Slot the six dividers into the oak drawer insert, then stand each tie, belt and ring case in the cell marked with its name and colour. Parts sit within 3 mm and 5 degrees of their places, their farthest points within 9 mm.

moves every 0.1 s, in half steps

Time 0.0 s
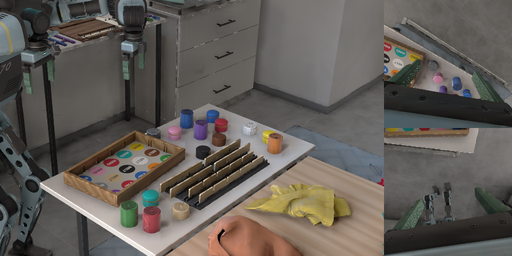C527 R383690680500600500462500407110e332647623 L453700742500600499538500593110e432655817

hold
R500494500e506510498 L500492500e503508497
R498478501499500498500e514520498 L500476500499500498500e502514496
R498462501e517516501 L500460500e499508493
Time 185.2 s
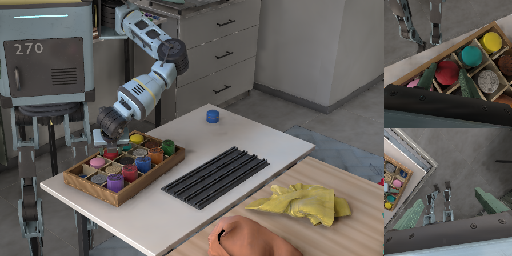C527 R348667637500600500403500475110e279645646 L438744672489582556598500519049e490665694

L500506500500500500504
L500502500
hold
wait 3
L500482500
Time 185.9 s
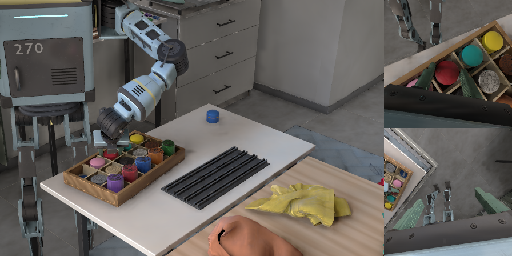C527 R348667637500600500403500475110e279645646 L438745672489582556598500519053e489666694

L503462503
L518452518
L539454540500500500514e547464539
L559470557e558468558
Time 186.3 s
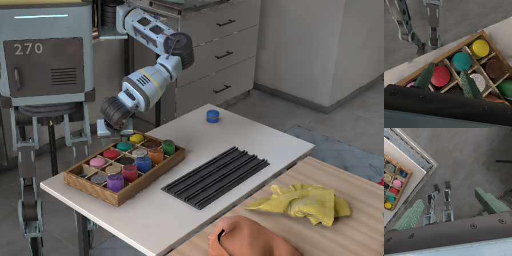C527 R348667637500600500403500475110e279645646 L442735676489582556598500519063e496660699

L571486568e563480573
L575496575e558486580
L575498575
L577498574
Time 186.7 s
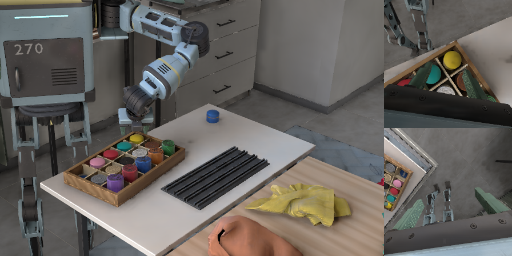C527 R348667637500600500403500475110e279645646 L459733692489583555598500519067e509656716

L575500575
L575500575
L575500575
L575500575
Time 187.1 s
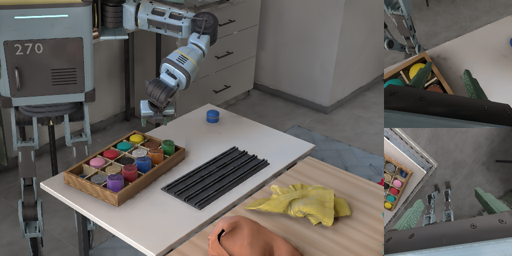C527 R348667637500600500403500475110e279645646 L475734708489583555598500519067e516654738

L574500574
L577498574
L575498572
L575500575
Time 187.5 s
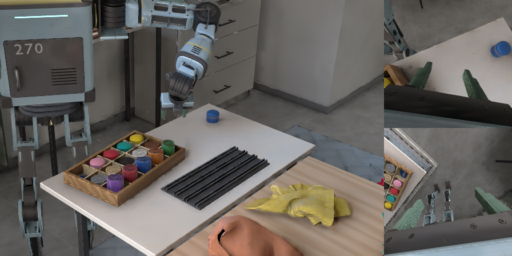C527 R348667637500600500403500475110e279645646 L492733725489583555598500519067e518651760

L574500574
L577498574
L577498574e483490575
L575500575e479494574
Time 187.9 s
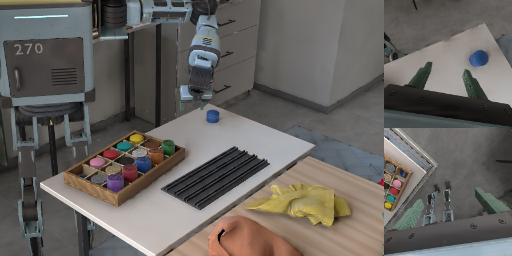C527 R348667637500600500403500475110e279645645 L509733742489583555598500519067e514648778

L574502574
L574506571
L571516571
L550524549
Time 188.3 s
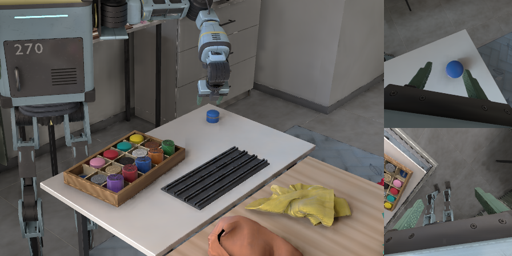C527 R348667637500600500403500475110e279645645 L525735758489582555598500519067e510647788

L528530526
L511520509
L503506500
hold
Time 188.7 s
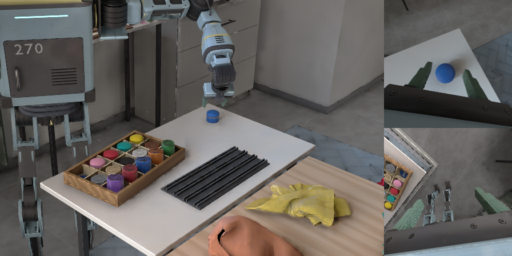C527 R348667637500600500403500475110e279645645 L529739761490582556598500519067e511647787

L500500500
L500504500
L497526500
L497546500
L500540500
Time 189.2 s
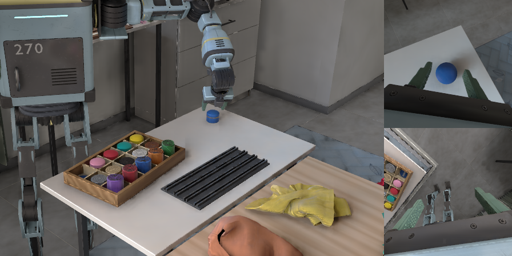C527 R348667637500600500403500475110e279645645 L529745761490582556598500519067e512648784

L500522500
L499508498
hold
L500500500
